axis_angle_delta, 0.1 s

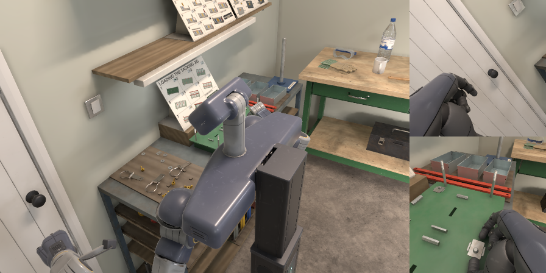R 381 -738 69, 53 0 -85, 1 -100 0, 21, tips 17 22 108, 17 71 108, 7 44 65, -10 42 58, -21 41 53. L 329 428 312, 46 -12 -88, -85 23 -48, 51, tips 15 -2 124, 14 -92 125, 6 -44 74, -10 -40 66, -21 -39 59. Base. Camera -333 617 1038, 50 -66 -57, -82 -56 -7

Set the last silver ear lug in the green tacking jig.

right position: 0.0 0.0 0.0; gripper: 2.6; thumb: 0.0 -0.4 0.0; index: 0.0 0.5 -0.1; middle: -0.1 0.0 0.5; ring: 0.0 -0.2 0.6; little: 0.0 -0.1 0.5
left position: 0.0 0.0 0.0; rotation: -0.98 0.19 0.00 0.1; thumb: 0.0 0.0 0.0; middle: 0.0 0.0 0.0; ring: 0.0 0.0 -0.1; little: 0.0 -0.1 0.0
base: 0.0 0.0 0.0
